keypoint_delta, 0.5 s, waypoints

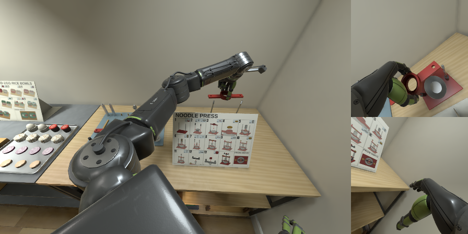R 354 574 27, 46 81 36, 64 -58 50, 96, tips 15 -12 123, 21 106 124, 4 106 125, -13 107 122, -28 104 102. L 291 364 585, -1 100 -8, -8 -8 -99, 58, tips 15 -10 125, 24 -83 125, 6 -83 125, -10 -43 56, -22 -42 51. Base. Head 51 43. Camera 645, 0 68 74, 100 0 0

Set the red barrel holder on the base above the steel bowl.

R499500500501500500501500500t500500500i500500500r500500500 L528515498503501516500498487t502471495i499514499m500513498r500501501l500500500 B500500500 E499500
